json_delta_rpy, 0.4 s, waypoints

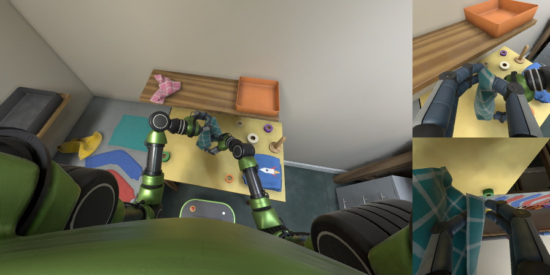R 443 48 173, 0 75 -67, -100 0 0, 14, tips 0 -16 144, 12 15 146, -12 15 146. L 497 51 356, 70 -53 -47, -66 -74 -15, 0, tips 0 3 141, 12 -4 144, -12 -5 145. Base. Camera 95 8 957, 45 6 -89, 13 -99 0

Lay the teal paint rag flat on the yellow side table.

{"right": {"position": {"x": 4.2, "y": -1.1, "z": 0.4}, "grip": 0.05, "thumb": {"thumb_x": 0.0, "thumb_y": 2.6, "thumb_z": 0.8}, "index": {"index_x": 0.0, "index_y": -4.2, "index_z": -0.6}, "middle": {"middle_x": 0.0, "middle_y": -4.2, "middle_z": -0.6}}, "left": {"position": {"x": 0.1, "y": -0.1, "z": 0.0}, "thumb": {"thumb_x": 0.0, "thumb_y": -13.3, "thumb_z": -7.6}, "index": {"index_x": 0.0, "index_y": 12.2, "index_z": -6.1}, "middle": {"middle_x": 0.0, "middle_y": 12.8, "middle_z": -6.5}}}
